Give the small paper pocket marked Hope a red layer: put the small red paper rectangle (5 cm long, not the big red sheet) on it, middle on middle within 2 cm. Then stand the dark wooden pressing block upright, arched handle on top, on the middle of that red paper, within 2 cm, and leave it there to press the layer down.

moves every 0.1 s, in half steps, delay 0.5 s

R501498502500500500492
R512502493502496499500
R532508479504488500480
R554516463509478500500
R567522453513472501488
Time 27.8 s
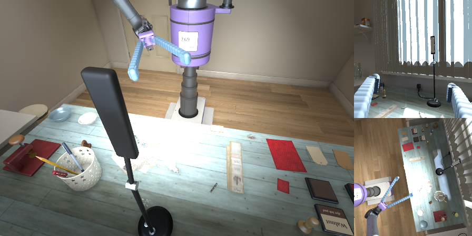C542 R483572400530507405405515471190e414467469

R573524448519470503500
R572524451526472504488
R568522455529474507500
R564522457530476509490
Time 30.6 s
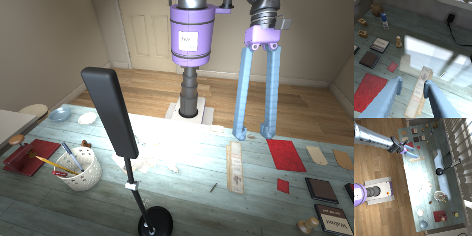C542 R562603340500589455400499498062e549417445

R565526445467524506500
R565532443466520502500
R563534444465518500500
R552530453471512499500
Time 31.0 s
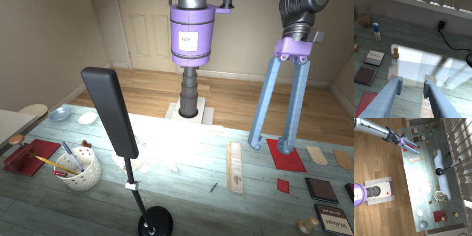C542 R572607331485583447402492516062e565426443

R536522467478506499500
R516508482486502498500
R507502495
hold
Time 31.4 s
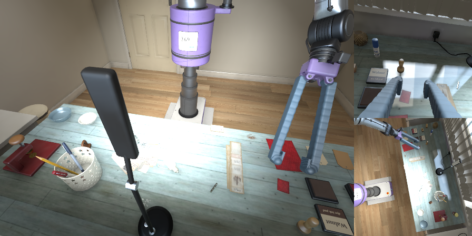C542 R586614319471570435407495536062e585446441

hold
hold
R500496500500500500500
R495504502500500500495
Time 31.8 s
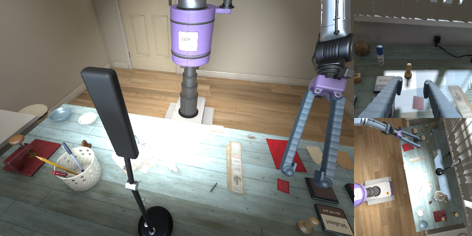C542 R593618313467562429409500541062e595463440

R486516504
R478530505500502500485
R476538506
R479540507500502500495
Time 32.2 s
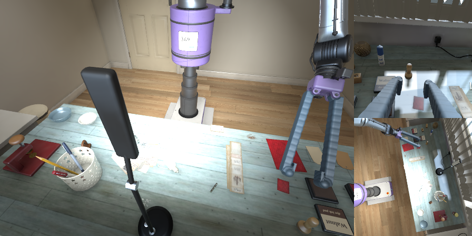C542 R592618312468562428409500541062e595463440

R485536505500502500500
R492528501
R495520502
R497512503
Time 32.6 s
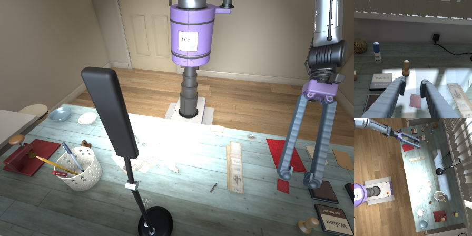C542 R589624313467562429409500542043e594465439

R499510503
R501508502
hold
hold
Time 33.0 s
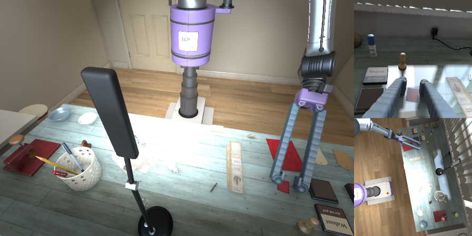C542 R586632314466562429410500543038e594472437

R499502503502500499492
R499500503502500499490
R497500503502500499490
R497500503502500499490
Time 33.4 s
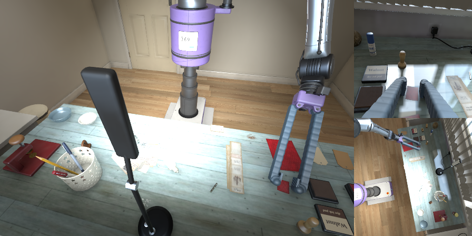C542 R586633314467562429409500542038e594474437

R499500503502500499490
R499500503500500500491
R501500502502500499500
R501500502502500499495
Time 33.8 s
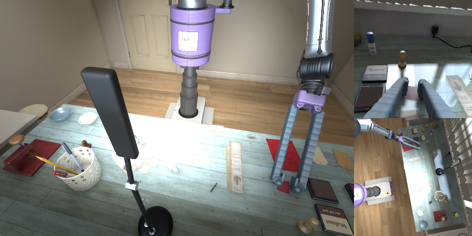C542 R586633314467563430409500542024e594473436

R499500503502500499500
hold
R499500503502500499500
hold
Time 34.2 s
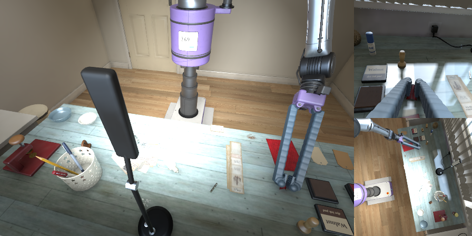C542 R586633314467563430410500543008e593472436

R501490502
R499476503
R497460503
R495450509
